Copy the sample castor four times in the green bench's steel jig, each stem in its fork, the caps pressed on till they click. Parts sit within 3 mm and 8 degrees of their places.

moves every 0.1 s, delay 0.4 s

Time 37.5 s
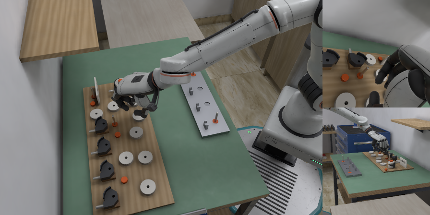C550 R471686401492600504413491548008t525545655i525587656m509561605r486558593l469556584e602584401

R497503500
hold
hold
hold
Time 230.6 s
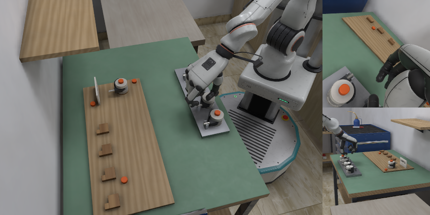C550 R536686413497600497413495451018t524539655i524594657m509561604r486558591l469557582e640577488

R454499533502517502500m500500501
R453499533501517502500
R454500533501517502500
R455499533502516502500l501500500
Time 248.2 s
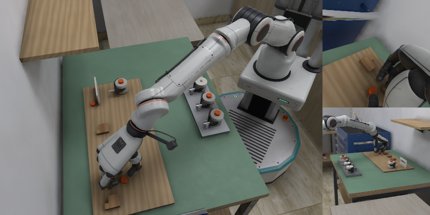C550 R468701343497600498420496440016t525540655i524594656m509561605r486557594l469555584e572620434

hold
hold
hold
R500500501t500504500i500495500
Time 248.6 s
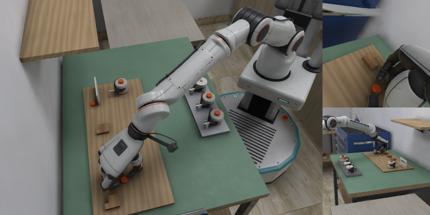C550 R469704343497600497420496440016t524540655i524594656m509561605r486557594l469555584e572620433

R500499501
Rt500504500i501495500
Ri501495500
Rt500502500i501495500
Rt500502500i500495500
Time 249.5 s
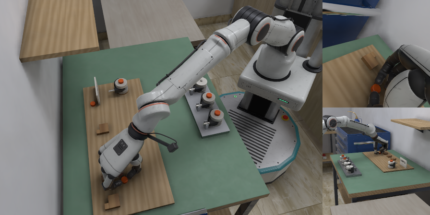C550 R469704344496600497420495440007t525545655i526585657m509561605r486557594l469555584e572619434

Rt500505499i501496499m500500495r500500496l501501496
R501497501m500500496r500500496l501501497
R501491501m500500496r500500496l501501497
R501484501i501495498m500500496r500501496l500501497
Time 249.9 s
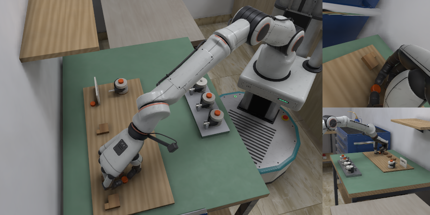C550 R469704344496600497420495440006t525545654i525584656m509562601r486557591l470556582e572619434

R501473502m500500496r499501496l500501497
R503464505m500500496r499501496l500501497
R509457512501498500500i500495498m500501496r499501496l500501497
R515456522
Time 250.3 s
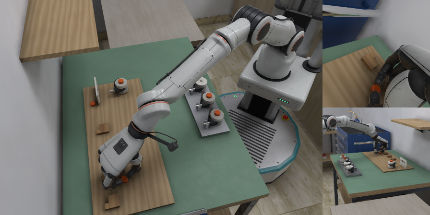C550 R469702344496600497420495440005t524546654i526584657m509562596r486557586l470557577e573619434

R523467533500497499500m500502498r500502498l500501498
R528481541500497499500
R531492546500497499500
R533497547501496499500
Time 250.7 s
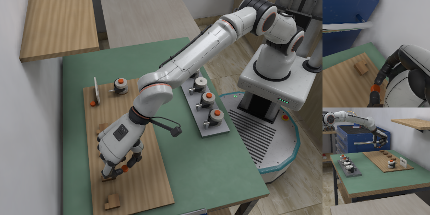C550 R471687347495600497421495439006t524546654i525583657m509562591r486559581l469559573e576612437

R533500548501496499500
R533500547501496498500
R532500548501496498500
R533500547501496498500
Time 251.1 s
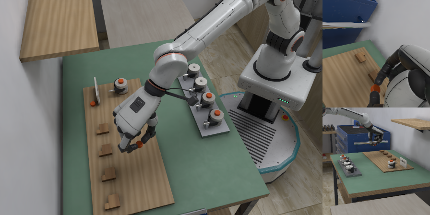C550 R482679362495600496423493436006t524546654i525583657m509564589r486560580l469560572e588594450

R533500547502496498500
R532500547502496498500
R532500548501496498500
R533501548501496498500
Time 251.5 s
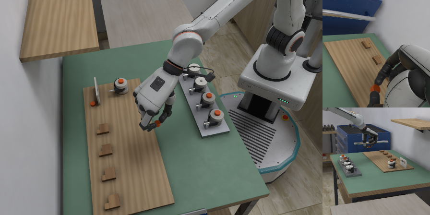C550 R498679384495600495428493431006t524546654i525583657m509564589r486560580l469560572e602583463

R533501547501496498500
R533500547501496498500
R532500548502497498500
R532501547502497498500
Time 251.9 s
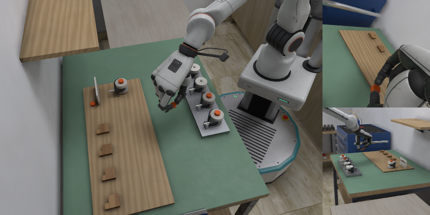C550 R512679404495600495432493427006t524546654i525583657m509564589r486560580l469560572e617577475

R532502547501497498500
R530503545501497498500
R527507540502497498500
R522512532
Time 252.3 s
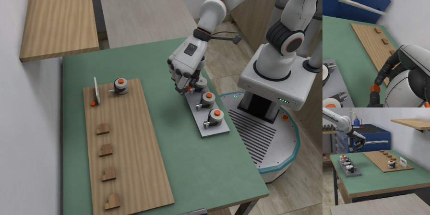C550 R527679424495600495435493424006t524546654i525583657m509564589r486560580l469560572e635576483

R514516520502499498500
R507517511
R502511505
R501504501
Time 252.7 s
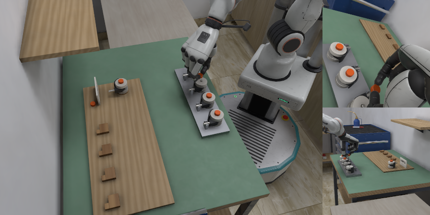C550 R540681442495600495438493422006t524546654i525583657m509564589r486560580l469560572e652578485

hold
R500500500
hold
hold
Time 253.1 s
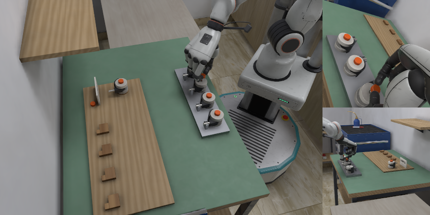C550 R543686446496600496439494421006t524546654i525583657m509564589r486560580l469560572e653579483

R500500500
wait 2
R500505500
R499510500
R498510499
R497507499
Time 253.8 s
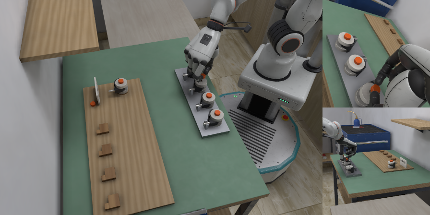C550 R543687446497600496439495421006t524546654i525583657m509564589r486560580l469560572e653579483

R499504499
R500503500
R501502501
R500501501
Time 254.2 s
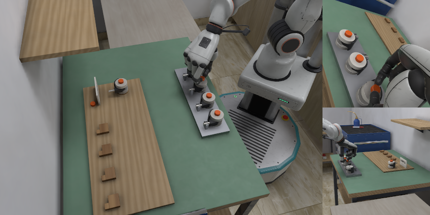C550 R542690446497600496439495421006t524546654i525583657m509564589r486560580l469560572e650578483

hold
hold
R500500500500499500500i501497499r500501499
Rt500501500i500499500r500501500
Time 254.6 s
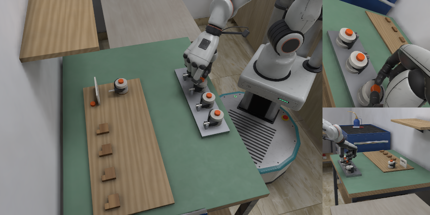C550 R542691446497600496439495421006t524546654i525583657m509564589r486560580l469560572e649578483

Rt500499500i500501500r500499500
R500499500t500498500r500499500
R500492500t500498500i500502500
R501486501t500498500i500502500
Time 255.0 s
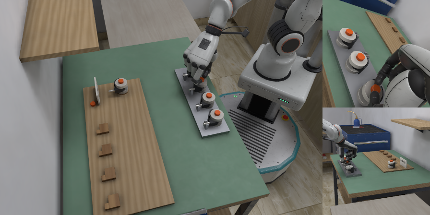C550 R542691446497600496439495421007t524546654i526584657m509564589r486561579l469560572e649578483

R507490510t500496500i499506500m500499502r500500502l500499502
R513500517t500498500m500499508r500499505l501496504
R510505513m500497510l500499506
R503507505t500501500m499499510r500498509l501497506
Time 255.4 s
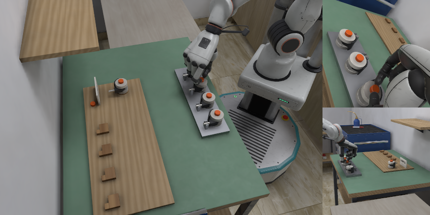C550 R542690446497600496439495421009t524544655i525585657m509564589r486560580l469560572e650578483

R500511501m499500507l501499507
R500515501m500500503r500499506l501499506
R501518501m500500503l501500503
R502520501r499500502l500500502
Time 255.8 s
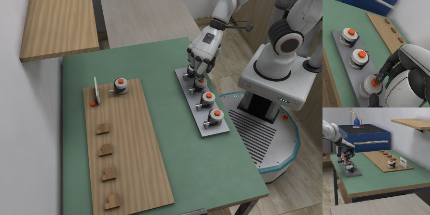C550 R546689451496600496439494421014t524541655i524591657m509561599r486558585l469557577e655579482

R503519502i498504506m500501502l500500501
R503516502r500500501
R503509502503500498500i498505508
R503501502i498506509
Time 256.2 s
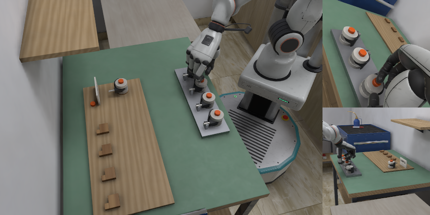C550 R545691450496600494439493421011t524542655i526588651m509561604r486557592l470555584e653578482

R502495502i498507510
R500493499i498507508
R493494490
R487497482
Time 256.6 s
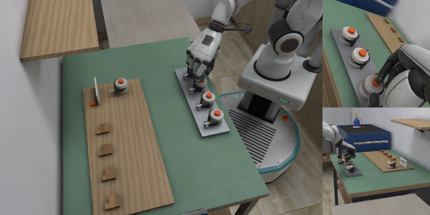C550 R545691450496600494439493421012t524542655i525588653m509562605r486557594l470555585e653579482

R490505487i500498497
R496511496i501496495
R500511500
R501507500
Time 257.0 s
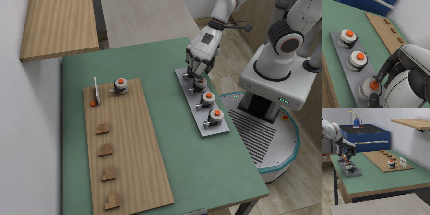C550 R544688448497600496439495421015t524542655i523596662m509562606r486557594l470555585e654579482

Ri500499499
hold
hold
Rt500504500i501495500
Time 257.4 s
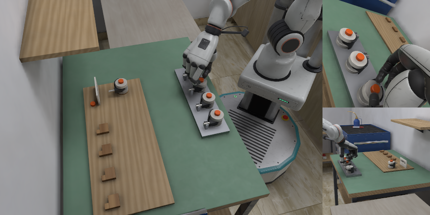C550 R542692446497600496439495421014t524542655i524592657m509562605r486557594l470555585e649578483

hold
Rt500504500i500495500
Rt500503500i500495500
Ri500499500
Rt500499499i500498499m500500499l501500499
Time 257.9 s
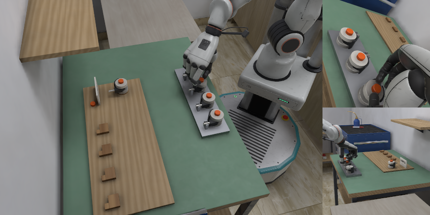C550 R542692446497600496439495421012t524543655i525590657m509562605r486557594l470555585e648578483

Rt501501498i501496497m500500496r500500496l501500496
Ri501496498m500499495
R500498500t501504499i501496499m500500495r500500496l501501496
R500496500t500504499m500500495r500500496l501501496
